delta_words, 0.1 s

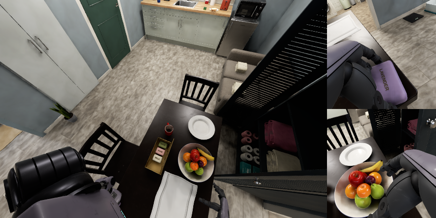R 250 761 -73, -44 75 50, 85 16 51, 96, tips 15 -12 123, 26 105 124, 5 106 125, -16 106 122, -40 102 103. L -359 1053 -159, -16 95 -27, -86 0 52, 50, tips 13 -2 124, 25 -91 126, 5 -44 70, -11 -40 61, -27 -38 56. Base. Camera 1070, 0 85 53, 100 0 0

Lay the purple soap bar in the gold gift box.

R right 0t500500500i500500500r500500500 L right 1 up 18 away 2 close 15t502482500i499518500m500500497r500500497l500500498 B500500500
